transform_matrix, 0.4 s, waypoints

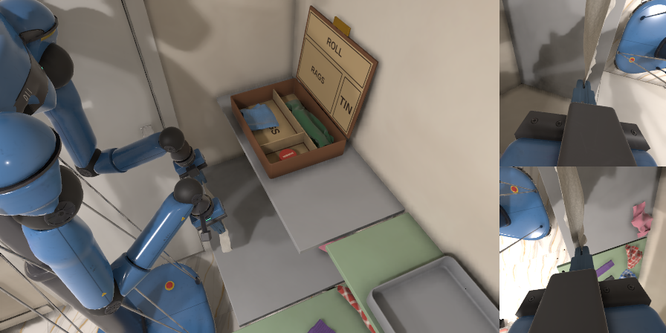R 369 -105 278, 26 0 -97, 97 -1 26, 2. L 370 103 278, 26 0 -97, -97 0 -26, 2. Base. Camera 303 -669 1196, 20 63 -75, 93 -36 -5
right matrix: 0.009 0.965 0.261 0.369 1.000 -0.009 0.000 -0.105 0.002 0.261 -0.965 0.278; gripper: 0.002
left matrix: -0.003 -0.967 0.255 0.370 -1.000 0.002 -0.003 0.103 0.003 -0.255 -0.967 0.278; gripper: 0.002
base: 0.000 0.000 0.000

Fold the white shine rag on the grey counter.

right matrix: 0.011 0.965 0.261 0.356 1.000 -0.011 -0.001 -0.110 0.002 0.261 -0.965 0.269; gripper: 0.000
left matrix: -0.003 -0.967 0.256 0.357 -1.000 0.002 -0.003 0.107 0.002 -0.256 -0.967 0.268; gripper: 0.001
